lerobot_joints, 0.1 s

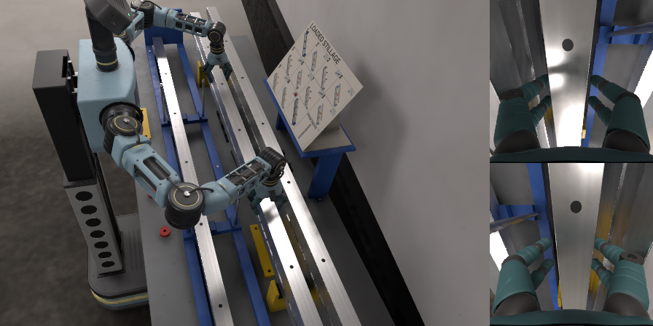R joints 74 67 -81 98 81 -82 30, 487 -345 202, 5 0 -100, 100 1 5, 57, tips 19 -36 131, 19 38 131, -19 37 131, -19 -37 131. L joints 77 71 -86 96 84 -80 26, 480 385 201, 5 0 -100, -100 -1 -5, 54, tips 19 34 131, 19 -36 131, -19 -36 131, -19 35 131. Torso joints 738. Base. Camera 136 -1065 1265, 23 64 -74, 96 -25 8
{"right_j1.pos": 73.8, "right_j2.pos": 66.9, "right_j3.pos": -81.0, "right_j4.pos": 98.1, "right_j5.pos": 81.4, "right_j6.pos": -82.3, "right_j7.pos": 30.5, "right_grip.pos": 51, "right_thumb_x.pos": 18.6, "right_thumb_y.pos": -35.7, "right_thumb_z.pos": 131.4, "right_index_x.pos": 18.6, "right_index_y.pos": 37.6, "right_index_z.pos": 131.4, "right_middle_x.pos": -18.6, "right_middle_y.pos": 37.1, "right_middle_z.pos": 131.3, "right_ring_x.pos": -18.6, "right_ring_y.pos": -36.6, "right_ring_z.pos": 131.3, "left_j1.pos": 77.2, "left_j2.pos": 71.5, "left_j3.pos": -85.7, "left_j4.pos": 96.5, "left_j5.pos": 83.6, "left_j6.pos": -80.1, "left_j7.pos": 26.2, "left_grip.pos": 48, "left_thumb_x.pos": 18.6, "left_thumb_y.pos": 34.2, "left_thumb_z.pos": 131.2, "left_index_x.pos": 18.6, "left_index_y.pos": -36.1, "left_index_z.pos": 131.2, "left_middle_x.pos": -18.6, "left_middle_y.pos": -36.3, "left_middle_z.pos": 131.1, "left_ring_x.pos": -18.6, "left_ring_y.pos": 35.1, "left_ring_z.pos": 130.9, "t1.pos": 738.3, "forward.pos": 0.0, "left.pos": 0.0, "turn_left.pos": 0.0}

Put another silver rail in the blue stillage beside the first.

{"right_j1.pos": 73.8, "right_j2.pos": 67.0, "right_j3.pos": -81.0, "right_j4.pos": 98.3, "right_j5.pos": 81.4, "right_j6.pos": -82.3, "right_j7.pos": 30.5, "right_grip.pos": 43, "right_thumb_x.pos": 18.6, "right_thumb_y.pos": -30.7, "right_thumb_z.pos": 131.4, "right_index_x.pos": 18.6, "right_index_y.pos": 32.5, "right_index_z.pos": 131.3, "right_middle_x.pos": -18.6, "right_middle_y.pos": 38.1, "right_middle_z.pos": 131.3, "right_ring_x.pos": -18.6, "right_ring_y.pos": -31.6, "right_ring_z.pos": 131.3, "left_j1.pos": 77.2, "left_j2.pos": 71.6, "left_j3.pos": -85.7, "left_j4.pos": 96.7, "left_j5.pos": 83.6, "left_j6.pos": -80.1, "left_j7.pos": 26.3, "left_grip.pos": 44, "left_thumb_x.pos": 18.5, "left_thumb_y.pos": 29.2, "left_thumb_z.pos": 131.2, "left_index_x.pos": 18.6, "left_index_y.pos": -37.1, "left_index_z.pos": 131.2, "left_middle_x.pos": -18.6, "left_middle_y.pos": -37.3, "left_middle_z.pos": 131.1, "left_ring_x.pos": -18.6, "left_ring_y.pos": 30.1, "left_ring_z.pos": 130.9, "t1.pos": 738.3, "forward.pos": 0.1, "left.pos": 0.1, "turn_left.pos": 0.0}
